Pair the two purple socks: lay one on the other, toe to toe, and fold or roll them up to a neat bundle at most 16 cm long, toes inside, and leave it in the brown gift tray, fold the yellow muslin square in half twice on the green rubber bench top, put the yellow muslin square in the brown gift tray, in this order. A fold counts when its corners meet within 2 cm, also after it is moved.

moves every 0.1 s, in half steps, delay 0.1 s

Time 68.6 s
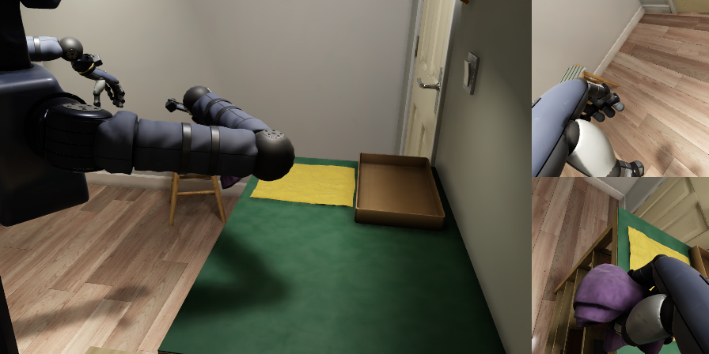C523 R472618553500600500551500586008t518537623i522561625m504560625r487556622l473557609e503578463 L372603645500600500441500419067t515494624i521413625m504413625r487412621l472410609e288551585

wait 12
R517496496503514498500
R535492492507526496500
R546490487508532495500
R550490485509532492500
R554492485507532493500
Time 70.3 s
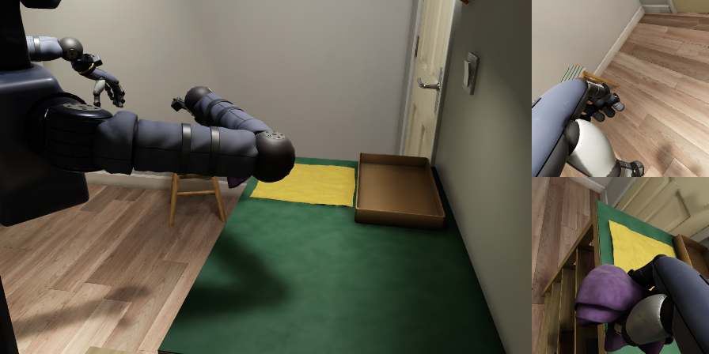C523 R479617551503600503564495577008t518537623i522561625m504560625r487556622l473557609e503578461 L372603645500600500441500419067t515494624i521413625m504413625r487412621l472410609e288551585

R557492485507532493500
R560494486506532491500m500496498
R564496485505530492500e502494489
R566496484505530492500e502492489
R569496482505530492500e501498490
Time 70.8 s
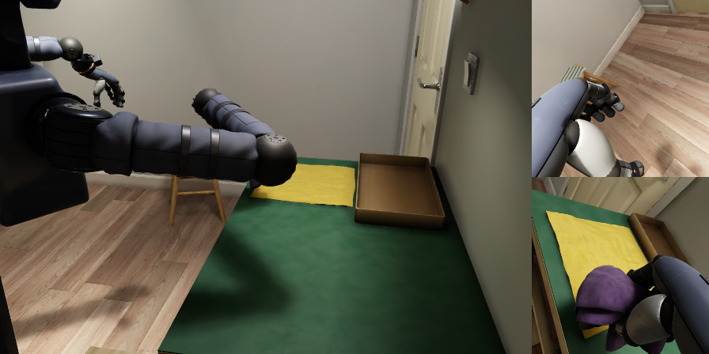C523 R495615548512599508583486554008t516538623i522561625m504560625r487556622l473557609e504578457 L372603645500600500441500419067t515494624i521413625m504413625r487412621l472410609e288551585

R574498482504530491500e501500490
R579500483504532491500e502498492
R587500480504534491500e501496494
R595498478502534489500
R599498477500534488500
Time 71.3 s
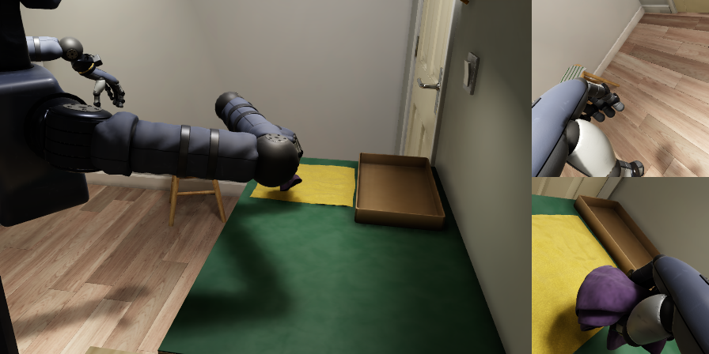C523 R516615543522597506594478527008t515538623i522561625m504560625r487556622l473557609e504577454 L372603645500600500441500419067t515494624i521413625m504413625r487412621l472410609e288551585

R600500479501534490500
R600500479501532490500
R602500478500530488500e500492514
R604500477500528488500
R602498478501526490500
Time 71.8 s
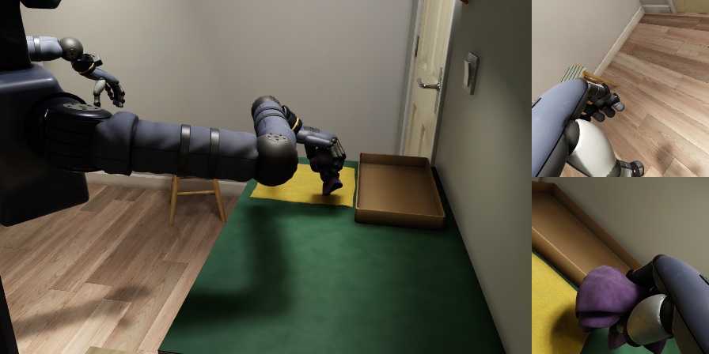C523 R544615536531595498595469498008t514538623i522560625m504561625r487556622l473557609e504577456 L372603645500600500441500419067t515494624i521413625m504413625r487412621l472410609e288551585

R598500478500522493500
R593502479500516493500
R587504480501508494500
R579512483
R573528484e497500518
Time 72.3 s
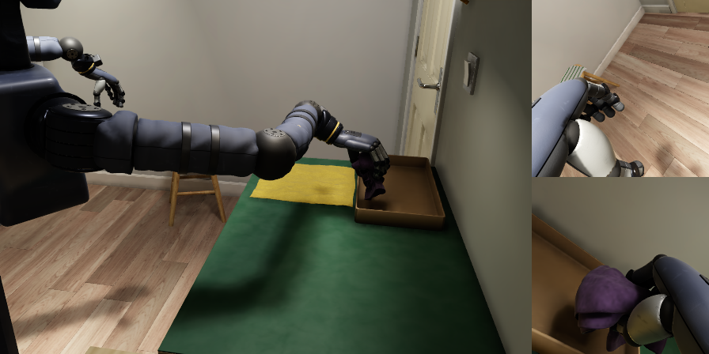C523 R570615530536593492591463482008t514538623i522560625m504561625r487556622l473557609e503577461 L372603645500600500441500419067t515494624i521413625m504413625r487412621l472410609e288551585

R565544487500500500500e492506521
R544548491
R519552497
R507550500
R500546500
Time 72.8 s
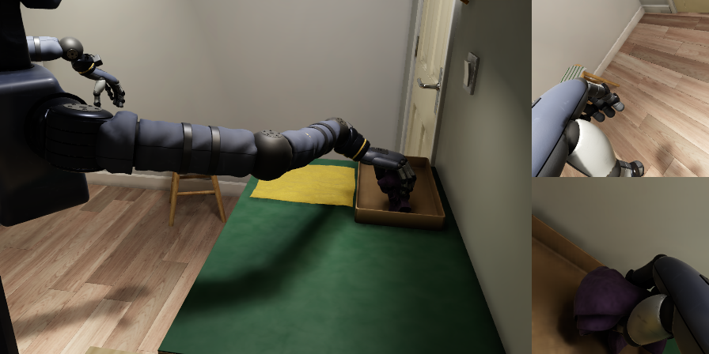C523 R585625527536593492591463481008t514538623i522560625m504561625r487556622l473557609e502580467 L372603645500600500441500419067t515494624i521413625m504413625r487412621l472410609e288551585

R498528501
hold
hold
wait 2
R500498500t503512496m500495499
R500496500t502507498i499494498m500498499r500502500l499503500
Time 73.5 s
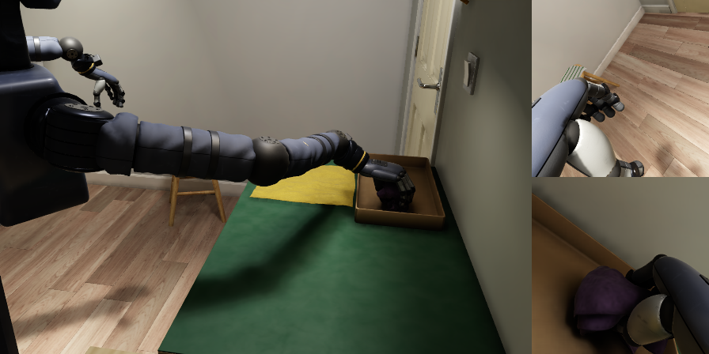C523 R585632527537593492591463481008t514538623i522560625m504561625r487556622l473557609e501583468 L372603645500600500441500419067t515494624i521413625m504413625r487412621l472410609e288551585

Rt502497500i499502500m500503500r500508500l500507500
R500496500t501492501i499504500m500504500r500508500l500507500
R500496500t501487501i500510500m500509500r501508499l499512500
R500496500t500491501i500506500m500504500r500505500l500506500
Rt500489500i500508500m500508500r500509500l500510500
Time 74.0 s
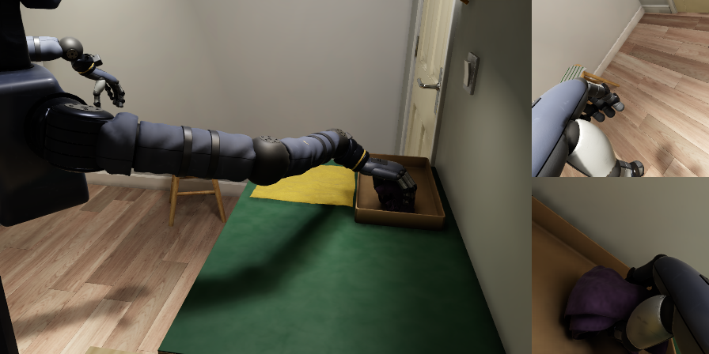C523 R585631527537593492591463481026t515527624i521567625m504568625r488565621l472568609e501583468 L372603645500600500441500419067t515494624i521413625m504413625r487412621l472410609e288551585

R499496498t500496500i500503500m500503500r500506500l501504500
Rt500494500i500506500m500507500r500508500l500508500
R500496500t500497500m500504500r500504500l500504500
Rt500494500i500506500m500506500r500507500l500507500
R500496500t500497500i500503500m500503500r500504500l500503500
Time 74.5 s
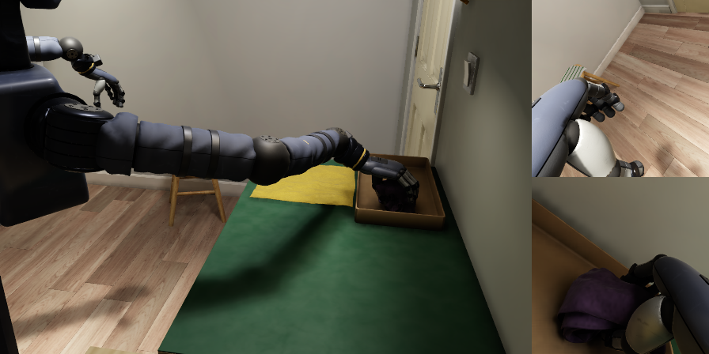C523 R585630527537593492591463481042t515518624i521575625m504576625r487575622l472578610e501582467 L372603645500600500441500419067t515494624i521413625m504413625r487412621l472410609e288551585

Rt500494500i500506500m500506500r500506500l500506500
R500496500t500497500i500503500m500503500r500503500l500503500
R500496500t500494500i500506500m500506500r500506500l501504500
Rl500503500
Rl500503500
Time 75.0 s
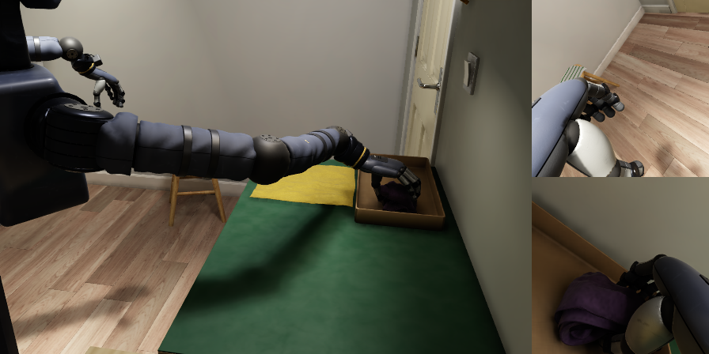C523 R585629527537593492591463481057t514511624i521583625m504583625r487584622l473585610e501582467 L372603645500600500441500419067t515494624i521413625m504413625r487412621l472410609e288551585

hold
Ri500501500
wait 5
R500494500e500492500 L500494500e501496502
R500480500e500478500 L500480500e501482502
R500462500e500464500 L500464500e500466500
R499450498e501456497 L500450500e500458500
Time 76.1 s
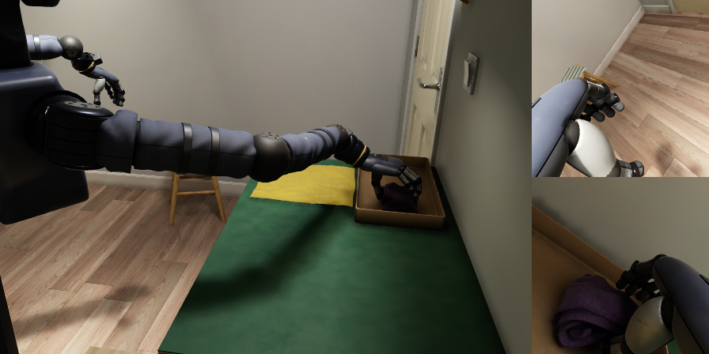C523 R585627527537593492591463481062t514509624i521585625m504585625r487586622l472587610e501580467 L372601645500600500441500419067t515494624i521413625m504413625r487412621l472410609e288549585

R499444498e502452496 L500444500e500456500
R500452500e502456499 L500452500e500458500
R500462500e498462501 L499464498e500462500
R500462500e498460501 L500462500e500460500
R500462500e499458503 L500460500e500456500
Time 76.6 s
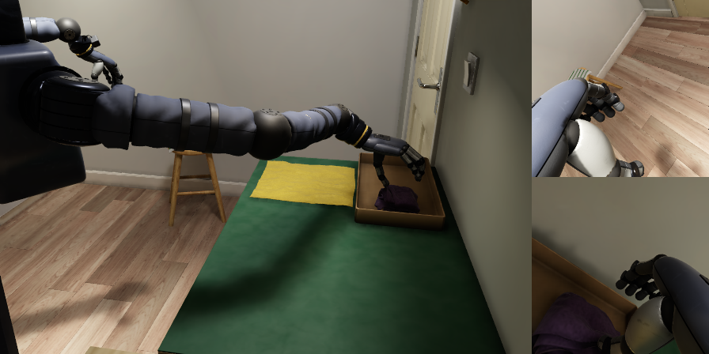C523 R585614527537593492591463481062t514509624i521585625m504585625r487586622l472587610e501568467 L372589645500600500441500419067t515494624i521413625m504413625r487412621l472410609e288538585

R500472500e498464504 L500472500e500458500
R500488500
L502498499
hold
hold
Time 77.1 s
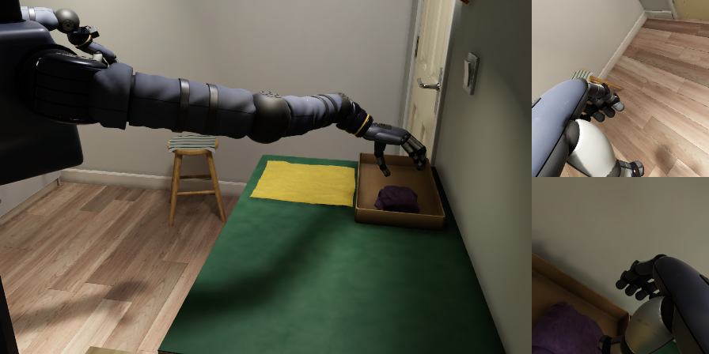C523 R585609527536593492591463481062t514509624i521585625m504585625r487586622l472587610e501561468 L372583645500600500441500419067t515494624i521413625m504413625r487412621l472410609e288531585

hold
hold
hold
hold
R497494499t501499500i500501500m500501500r500501500l500501500 L521510489
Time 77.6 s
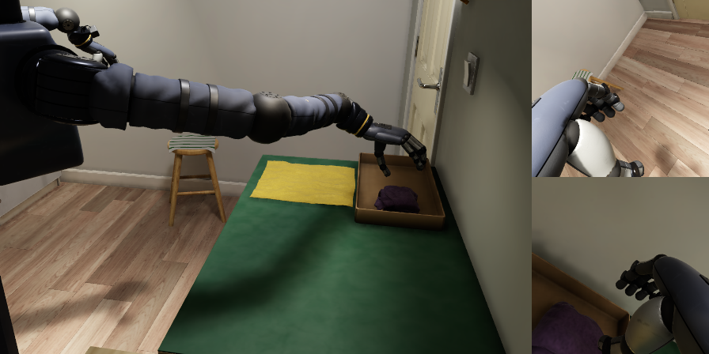C523 R585609527537593492591463481062t514509624i521585625m504585625r487586622l472587610e501561467 L372583645500600500441500419067t515494624i521413625m504413625r487412621l472410609e288531585

R493488500t501491500i500509500m500509500r500509500l500508497 L543520475
R475488506502494506500m500509500 L560526467
R453490516501486516500t500493500 L564528466
R430492523500478522500 L569528463
R415492530500472526500 L571528459
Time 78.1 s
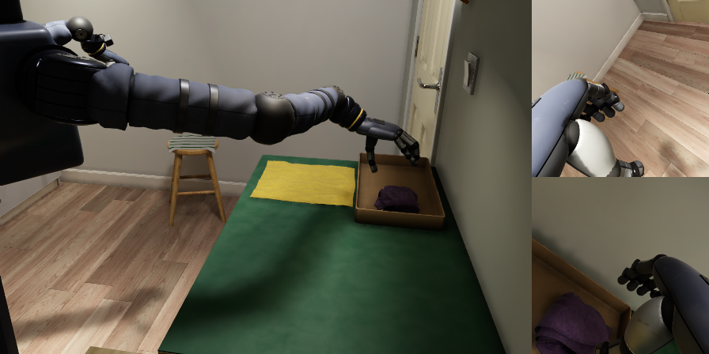C523 R577606529530595495594470488079t515500624i521594625m504594625r487594622l473592608e502560463 L385589638500600500441500419067t515494624i521413625m504413625r487412621l472410609e294555592

R408496530499472529500e507488470 L570526460
R405496530498470527500 L568526462
R405496530499470524500 L567526464
R404496532500470522500 L566526465
R403498533500470519500 L565528464
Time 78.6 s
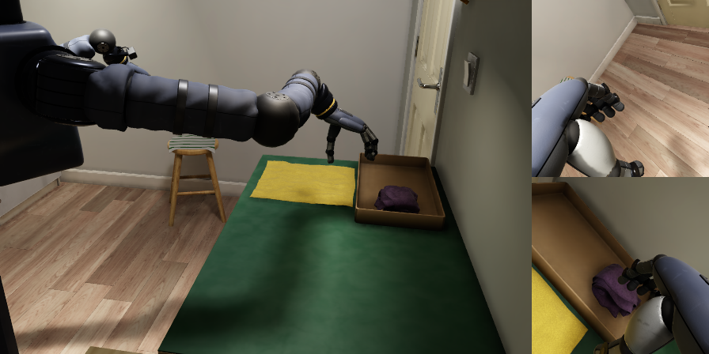C523 R551605538508600499599492514080t515499624i521594625m504594625r487594622l473592608e504558455 L404596628500600500441500419067t515494624i521413625m504413625r487412621l472410609e313574597

R403498533501470513500t500501500i500499500r500499500l499502499e501498497 L568530462t500498500i500501500m500501500r500501500l500501500
R404502532503472508500m500499500e500500500 L573532458500502500500
R406506531503472505500t500504500i500495500m500496500r500496500l499500500e499506498 L577532458502506499500t500496500i500503500m500504500r500504500l500504500
R406512531504472502500i500497500m500499500r500496500e498512504 L577532458502512496500t500495500i500503500m500501500r500503500
R408516530504472500500t500509501i500495501m500497500r500494500l500498500e497512507 L576532456504518495500i500503500m500503500r500503500l500504500
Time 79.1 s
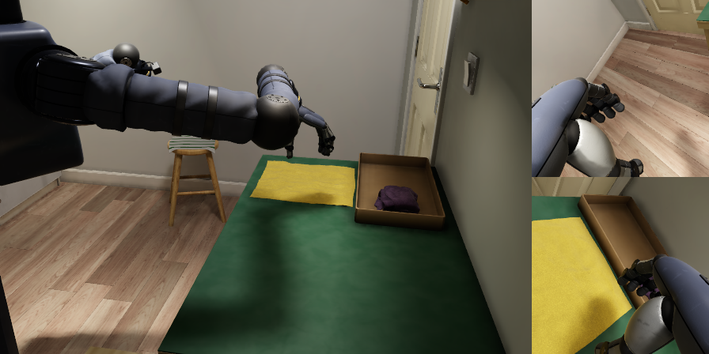C523 R525606547500600502591499540075t515502624i521591625m504592625r487592622l473590609e504559454 L424604617500600501438501421062t515491624i521415625m504415625r487415621l472413609e331585597

R408520530503472498500t500505500i500494500m500495500r500495500l500496500 L576532456506522494500t500499500i500501500m500501500r500505500l500504500
R408524527505472497500t500508500i500491500m500491500r500492500l500494500 L576532456505526492500t500494500i500504500m500503500r500506500l500505500
R411528528506474494500t500509500i500490500m500488500r500490500l499494499 L575532457505530492500t500497500m500503500r500503500l500504500
R411532528505474492500t500502500i500499500m500499500r500495500l499499498 L575532457506532491500t500492500i500509500m500509500r500508500l500506500
R411534528504474488500t500508500i500496500m500498500r500496500l499498499 L575532457508534490500t500490500i500511500m500512500r500505500l500506500
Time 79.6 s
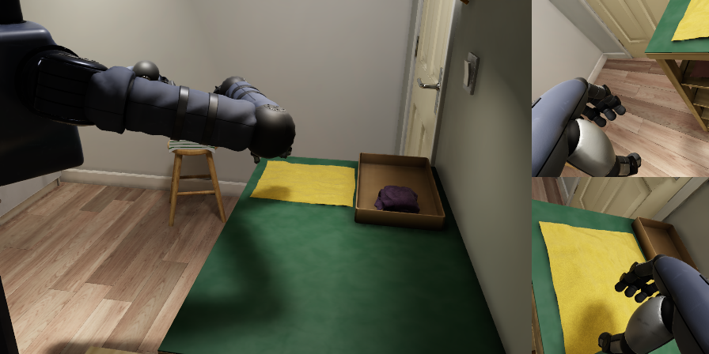C523 R500612555503600507578494562052t515513625i521580626m504581625r487580622l473580610e502564457 L445613605506600504422508438051t515485624i521420625m504419625r488421621l472420609e345592594

R416534525506476487500t500504500i500494500m500493500r500495500l500496500e488524526 L570530460506534491500t500499500i500501500m500501500l500503500
R448522514505484492500t500511500i500489500m500488500l500494500 L543518475504522495500t500493499i500503499m500501499r500504500l500504500
R484506505502494496500t500504500i500494500m500490500r500495500l500495500 Lt500497500i500504500m500504500r500505500l500504500
Rt500504500i500496500r500495500l500495500 Li500504500m500505500
Rt500503499i500497500m500499500 Li500503501m500504501
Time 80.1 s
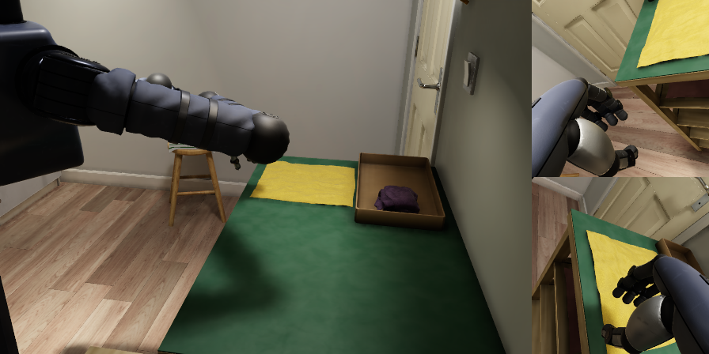C523 R487618559510599511568486572034t515522625i521571626m504571625r488573622l472574609e500569462 L457618599512599506412514455033t515476624i521429625m504428625r488429621l472428609e352595591

Rt500511498i500493499m500498500 L500500500t500496500i500502500m500501500
R500500500t500503500i500498500m500499500r500499500 Lt500499500i500501500m500501500
R501500497t500499500i500502500 L502500499 B500500503
B500500511
Lt500501500 B500500523
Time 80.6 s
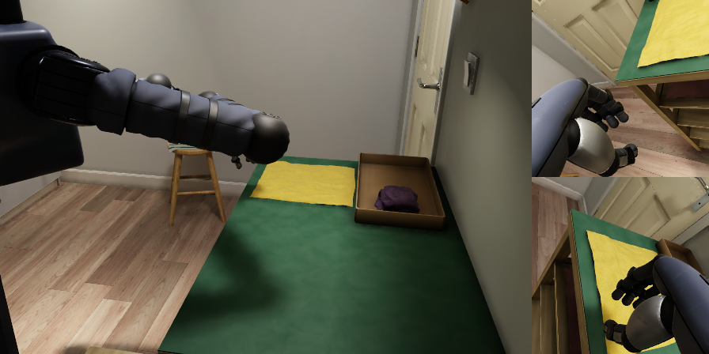C523 R487618559510599511567486573028t515526624i521568625m504569625r488570622l472572609e500569462 L456618599512599506412514454029t515475624i521431625m504430625r488430621l472428609e352595591

R498500504 L497500502 B500500535
B500500545
L497500502 B500500554
R498498501 B500500562
L497498499 B500500569
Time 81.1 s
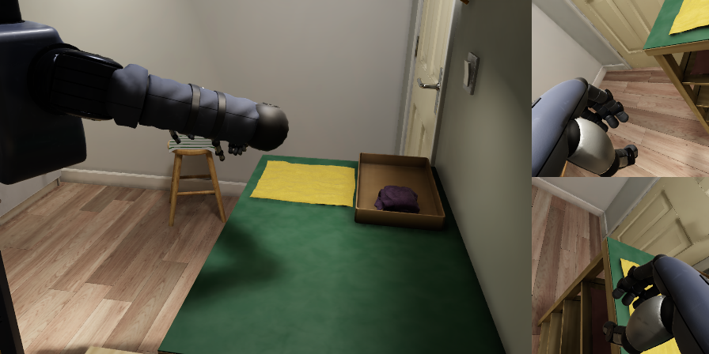C523 R472618577508599512555486582030t515525624i521569625m504569625r488570622l472572609e500569480 L435618611511599508420514441030t515475624i521431625m504430625r488430621l472428609e336595587

B500500574
B500500577
R497500499 B500500579
L500500500502500499500 B500500579
B500500577
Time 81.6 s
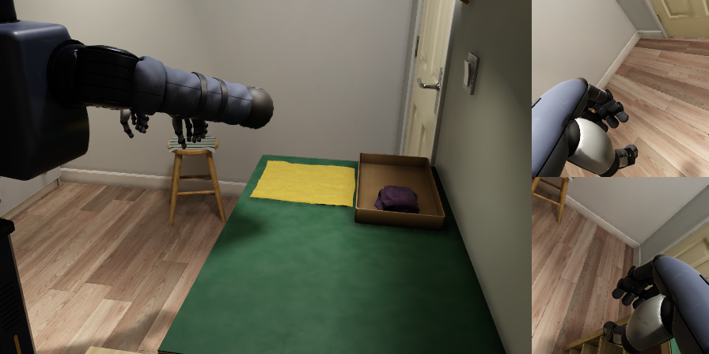C523 R438618601504599514530486594030t515525624i521569625m504569625r488570622l472572609e494569516 L394618624508599511440514421030t515475624i521431625m504430625r488430621l472428609e306595573

B500500573
B500500567
B500500559
B500500551
R503500501 B500500541
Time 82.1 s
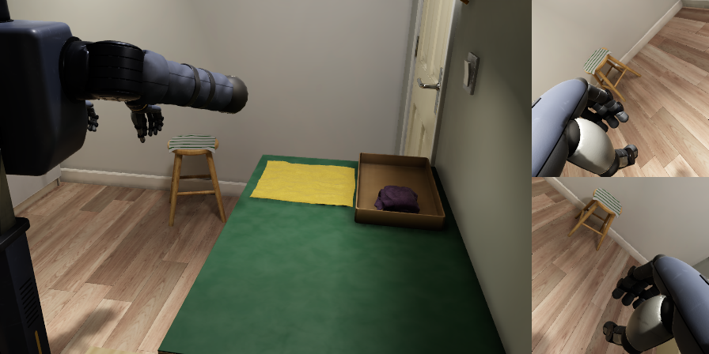C523 R404618614501599514505486599030t515525624i521569625m504569625r488570622l472572609e478570546 L356618625506599513462514409030t515475624i521431625m504430625r488430621l472428609e282596552

R504500500 L503500501 B500500531
L504500500 B500500519
hold
L504498500 B505500501
B514500499
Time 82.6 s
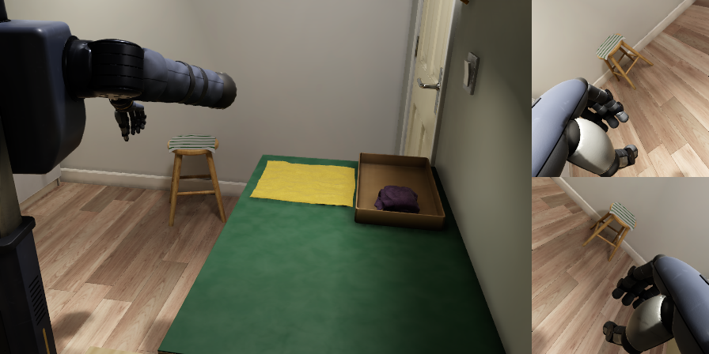C523 R393618616499599514497486599030t515525624i521569625m504569625r488570622l472572609e471569557 L344618623504599514470514406030t515476624i521431625m504430625r488430621l472428609e275596543

B524500499
R502504506 B533500499
B541500499
B549500499
B556500500
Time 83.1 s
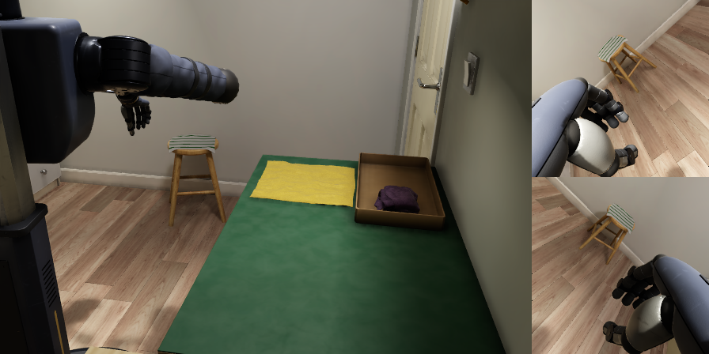C523 R394618632499599514497486599030t515525624i521569625m504569625r488570622l472572609e472569570 L345618639504599514469515406030t515476624i521431625m504430625r488430621l472428609e275596557

B561500500
B565500499
B568500499
B569500499
B569500499
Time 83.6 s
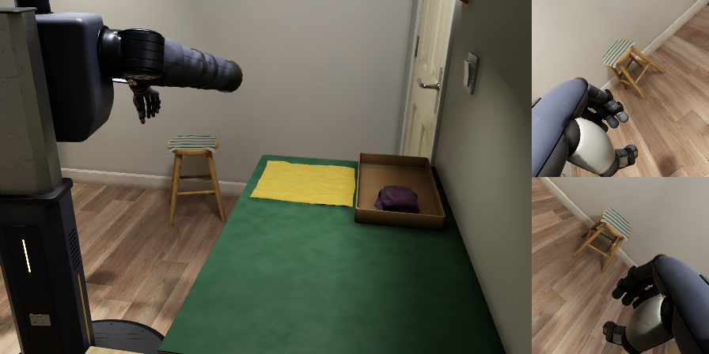C523 R395618667499599514497486599030t515525624i521569625m504569625r488570622l472572609e472569603 L346618674504599514469514406030t515476624i521431625m504430625r488430621l472428609e276596591

B567500499
B564500500
B560500500
B555500499
B548500499
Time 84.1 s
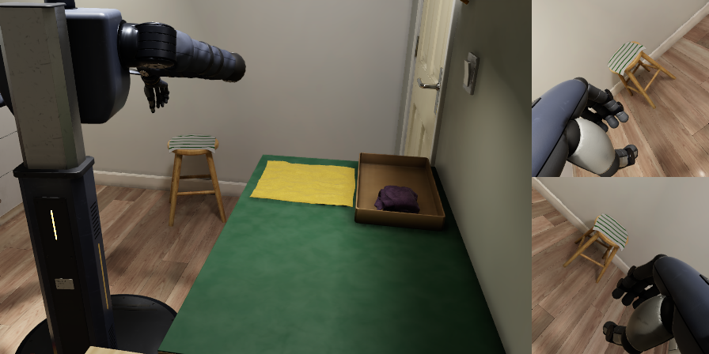C523 R396618702499599514497486599030t515525624i521569625m504569625r488570622l472572609e473569639 L347618709504599514469514406030t515476624i521431625m504430625r488430621l472428609e277596627

B539500499
B531500500
B522500500
B512500500
B503500499
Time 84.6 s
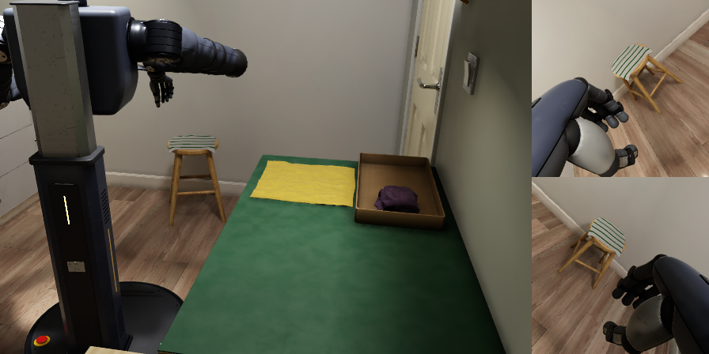C523 R397618720499599514498486599030t515525624i521569625m504569625r488570622l472572609e474569659 L347618727504599513469514406030t515476624i521431625m504430625r488430621l472428609e277596647

B500500495
B499500489
R500500500 B500500481
B500500474
R503500501 L503500501 B500500468
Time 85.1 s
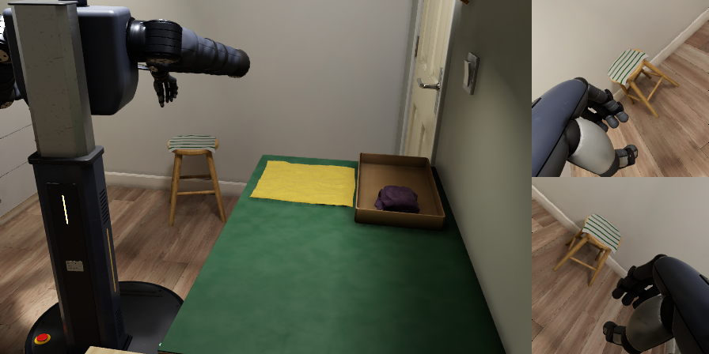C523 R402618718500599514502486599030t515525624i521569625m504569625r488570622l472572609e476569656 L353618728505599514465514407030t515476624i521431625m504430625r488430621l472428609e280596650

B500500463
B500500457
B500500451
B500500446
R502500499 L503500501 B500500441
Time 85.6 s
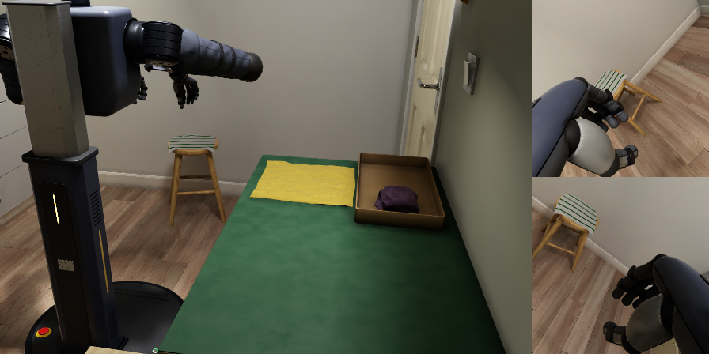C523 R424618712502599514517486597030t515525624i521569625m504569625r488570622l472572609e487569640 L377618729507599512451514414030t515476624i521431625m504430625r488430621l472428609e292596664

R502500499 L502500499500502500500 B500500436
B500500432
R502500499 B500500428
L502500499 B500500425
B500500422
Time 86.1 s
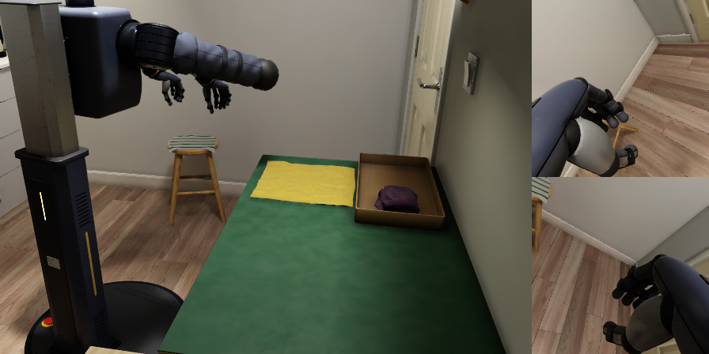C523 R457618695506599513541486590030t515525624i521569625m504569625r488570622l472572609e499569610 L415618723510599510430514430030t515476624i521431625m504430625r488430621l472428609e315596681

B500500419
B500500417
B500500416
B500500415
B500500414
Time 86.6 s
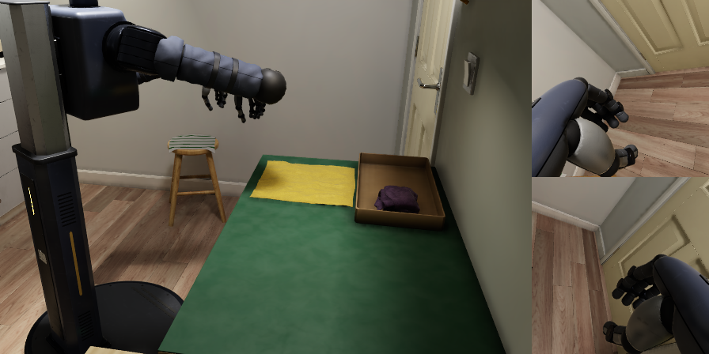C523 R488618664509599511567486573030t515525624i521569625m504569625r488570622l472572609e503569571 L458618703513599507412514454030t515476624i521431625m504430625r488430621l472428609e349596694

B500500414
B500500415
B500500416
B500500417
B500500419
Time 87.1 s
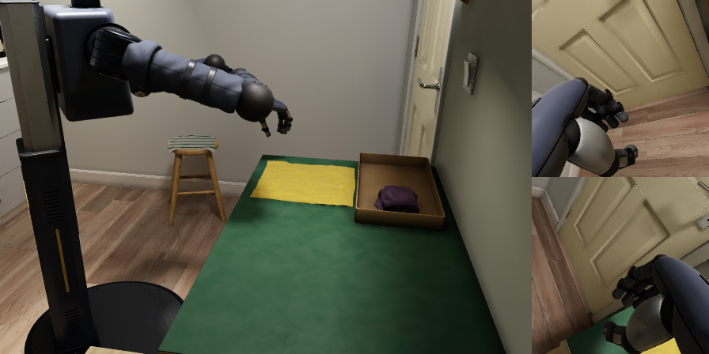C523 R509618623512599507586486549030t515525624i521569625m504569625r488570622l472572609e494569530 L493618670514599502402514484030t515476624i521431625m504430625r488430621l472428609e386596696

B500500422
B500500425
B500500429
B500500433
B500500437
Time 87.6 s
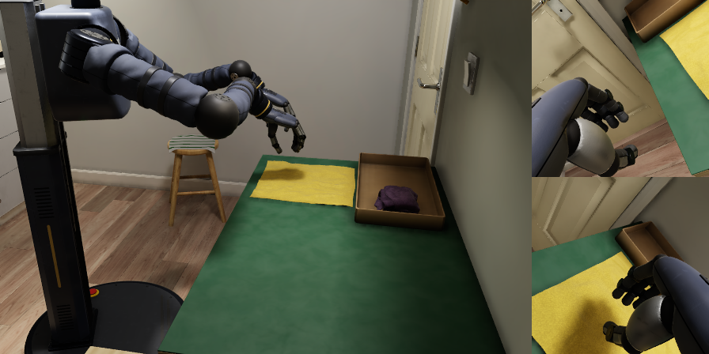C523 R517618583514599504596486522030t515525624i521569625m504569625r488570622l472572609e475569498 L514618633514599498402514512030t515476624i521431625m504430625r488430621l472428609e420596687

B500500442
B500500447
B500500452
R499500503 L499498503 B500500458
B500500464
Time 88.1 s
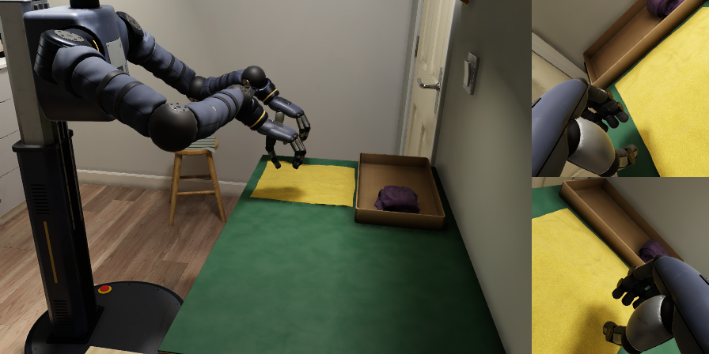C523 R515618554514599501599486502030t515525624i521569625m504569625r488570622l472572609e456569478 L522618603514599495406514532030t515476624i521431625m504430625r488430621l472428609e442596674

L499500503 B500500470
B500500476
B500500483
R499500503 L499500503500498500500 B500500490
hold
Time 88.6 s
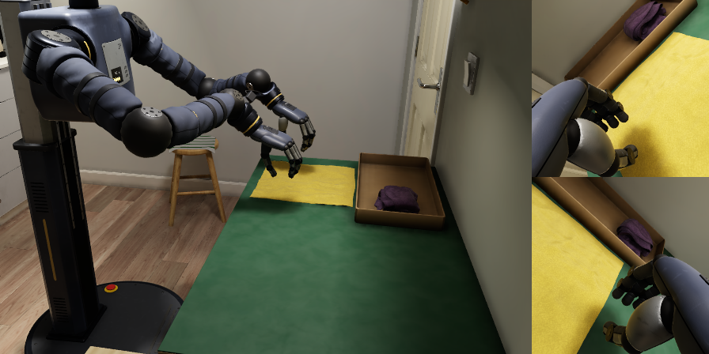C523 R512618541514599499599486493030t515525624i521569625m504569625r488570622l472572609e445569470 L524618589513599494410514541030t515476624i521431625m504430625r488430621l472428609e451596667

hold
hold
hold
hold
R500522519500496500500 L494522520500496500500
R500544538500492500500 L488542541500494500500
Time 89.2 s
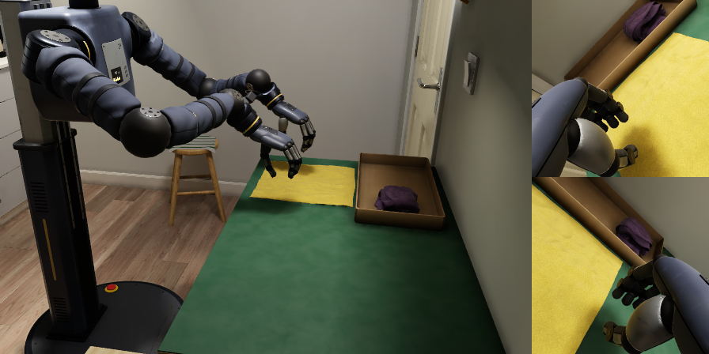C523 R512618541514599499599486493030t515525624i521569625m504569625r488570622l472572609e444570470 L524618589513599494410514540030t515476624i521431625m504430625r488430621l472428609e452596666

R501550542500492500500 L487550544500494500500
R502544532500494500500 L491544534500494500500
R499540517 L496540519
R499534506 L497534507
R500528500500500500500e499508506 L498530501
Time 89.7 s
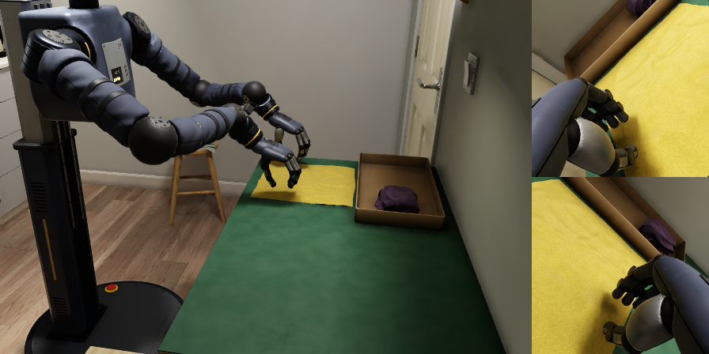C523 R512630549514599500599486498030t515525624i521569625m504569625r488570622l472572609e446576476 L521629598513599495408514536030t515476624i521431625m504430625r488430621l472428609e444599673

R500524500e500504504 L500524500
R499514503 L500514500
hold
hold
Rt500499501
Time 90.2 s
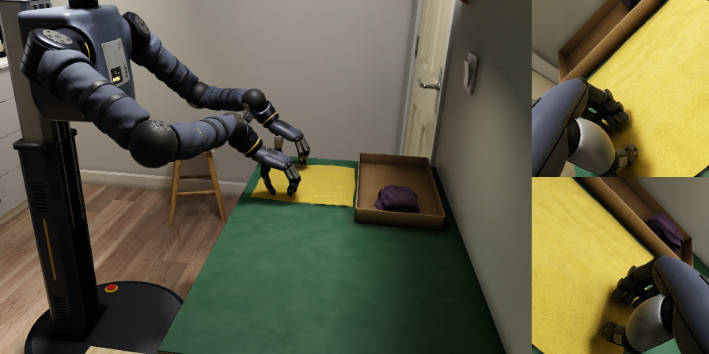C523 R512634550514599500599486498029t515525624i521569625m504569625r488570622l472572609e446578477 L521634598513599495408514536029t515475624i521431625m504430625r488430621l472428609e442600672

R499502498 L498502501t500501501
R491502501t500498501 L489502502
R479502501 L478502502500498500500
R473502503500498500500 L472502504
R472502504t500495501 L470502505500498500500t500505501
R473502503500498500500 L470502505t500506501
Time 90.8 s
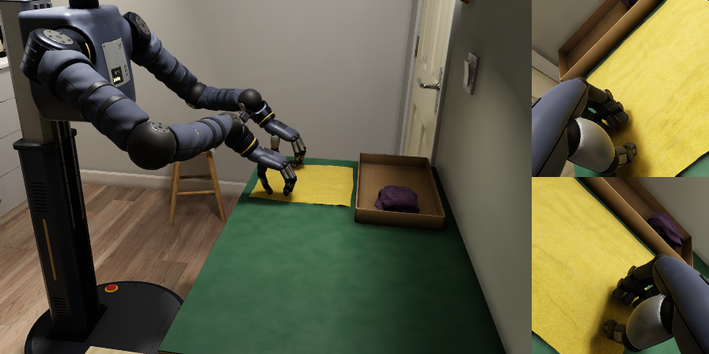C523 R508634550514599500599486499027t515527624i521569625m504569625r488570622l472572609e445579476 L518634599513599495407514535027t515472624i521431625m504430625r488430621l472428609e440601674

R473502503t500494501 L470502505
R472502504 L470502505t500506501
R472502504500498500500t500494500 L469502503501498502500t500507501
R472502504t500493500 L469502503
R473502503e497500495 L472504504500498500500
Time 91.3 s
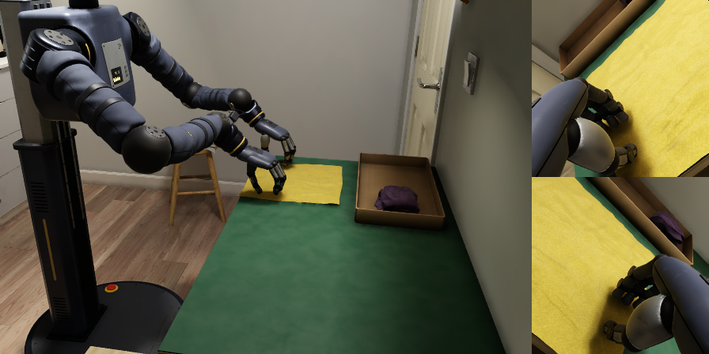C523 R502634551514599500599486500029t515526624i521569625m504569625r488570622l472572609e443580474 L510634600513599495407514534029t515474625i521431625m504430625r488430621l472428609e436601677

R484502501 L481504503t500506500
hold
Lt500507500
Rt501495501
hold
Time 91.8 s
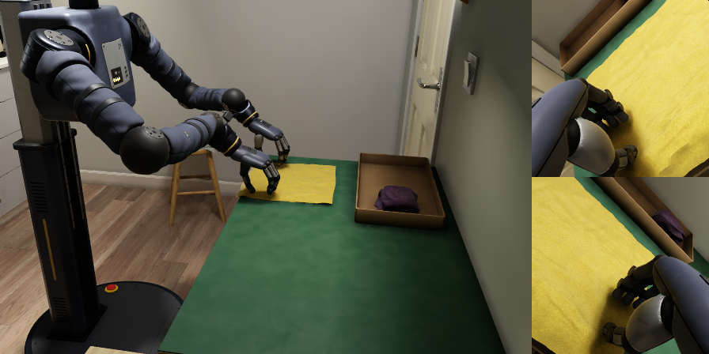C523 R498634551514599500599486501031t515524624i521569625m504569625r488570622l472572609e442580474 L506634600513599495407514533030t515476624i521431625m504430625r488430621l472428609e434602678

R497502499 L498502501
R491502501500498500500t500496501 L489502502t501506501
R485502502 L482502502500498500500
R488502500 L485502502t501505502
hold
Lt500504501
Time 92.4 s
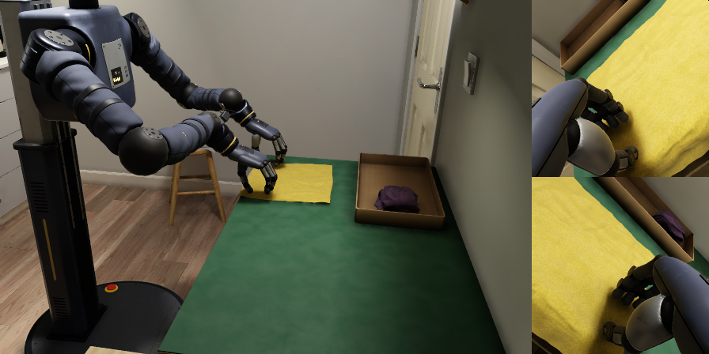C523 R496634552514599501599486502030t515524624i521569625m504569625r488570622l472572609e442580473 L504634601514599495406514532031t515477624i521431625m504430625r488430621l472428609e432602679

Rt499495501
hold
Lt500504501
Rt499495501
Lt500503500
R496504500 L496504500
R488504503 L490504504500502500500
R483504504500502500500 L488504503
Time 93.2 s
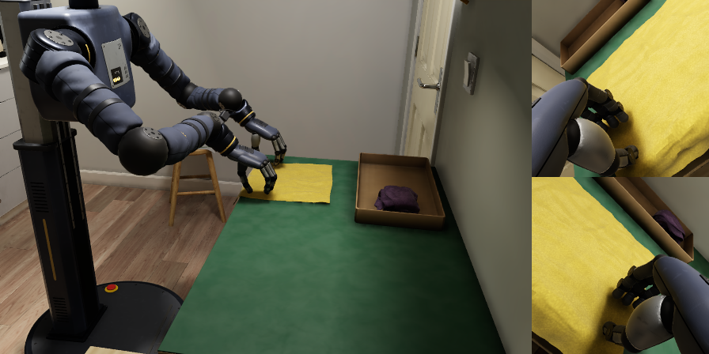C523 R496634552514599501599486501029t515525625i521569625m504569625r488570622l472572609e442580473 L504634601513599495406514532030t515476624i521431625m504430625r488430621l472428609e432602679

R488504503 Lt499505501
Rt499493501 L494502502501502502500
Rt500493501
hold
hold
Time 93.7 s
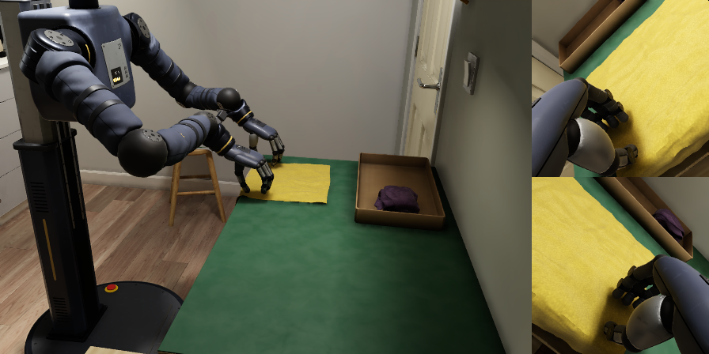C523 R494634552514599501599486500029t514525625i521569625m504569625r488570622l472572609e441581473 L502634601513599495407514533029t515475624i521431625m504430625r488430621l472428609e431602680

Rt500492501 Lt499506501
hold
Rt501492500
hold
L503504501
R504502500 L509504499
